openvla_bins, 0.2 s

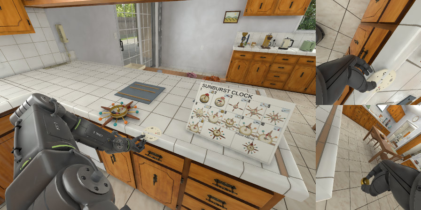R 646 268 438, 0 84 54, 91 -22 34, 8, tips 13 26 104, 12 55 106, 5 38 53, -9 36 47, -18 35 42. L -81 192 749, 69 -37 62, 2 -85 -52, 24, tips 13 -21 105, 20 -57 106, 5 -58 106, -8 -34 56, -17 -33 50. Base. Head 48 33. Camera 571, 0 -84 -54

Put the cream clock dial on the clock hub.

128 128 128 128 128 128 0 128 128 128 128 128 128 128 128 128 128 128 128 128 128 128 130 127 130 128 128 128 76 128 128 128 128 128 128 128 128 128 128 128 128 128 128 128 128 128 128 128 128
